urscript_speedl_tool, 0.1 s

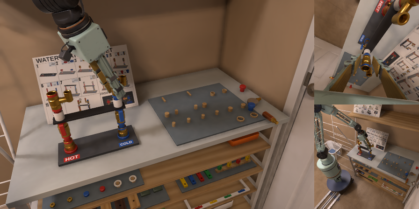R -167 385 690, 25 94 24, -67 -1 74, 48. Base. Camera 623, -2 55 83, 100 4 0

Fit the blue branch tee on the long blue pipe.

speedl(in_tool([0.000, 0.000, 0.000, 0.00, 0.00, 0.00]), a=5)
rq_move(224)
set_base([0.000, 0.000, 0.00])
